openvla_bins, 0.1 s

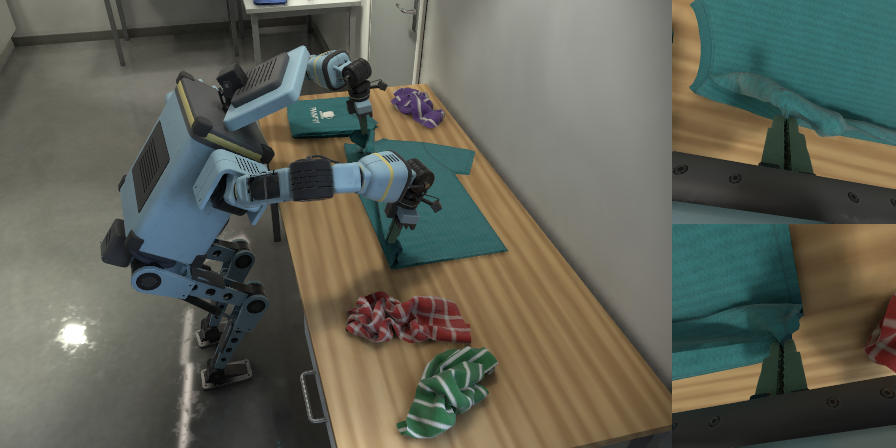R 156 38 1552, -25 78 57, 21 62 -75, 3. L 94 -316 1855, 14 73 66, 21 63 -75, 3. Base. Camera 1893, 0 -77 -64

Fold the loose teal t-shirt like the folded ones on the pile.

132 129 129 128 127 129 0 137 129 130 128 129 127 0 128 128 128
